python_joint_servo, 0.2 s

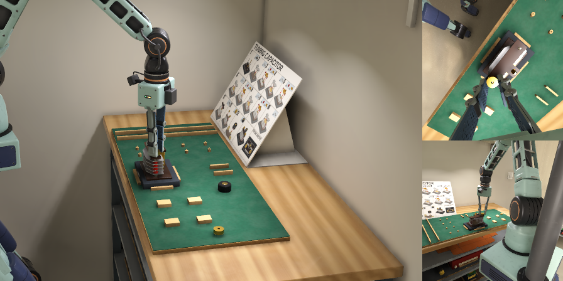R joints 36 24 12 110 -7 47 -151, 433 -202 123, 0 0 -100, 76 65 0, 23. Torso joints 377. Base. Camera -244 -1776 851, 44 81 -38, 89 -46 3
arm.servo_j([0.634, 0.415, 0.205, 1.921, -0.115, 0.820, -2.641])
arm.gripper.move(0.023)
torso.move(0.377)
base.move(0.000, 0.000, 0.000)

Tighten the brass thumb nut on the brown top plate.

arm.servo_j([0.552, 0.410, 0.107, 1.922, -0.058, 0.817, -2.217])
arm.gripper.move(0.016)
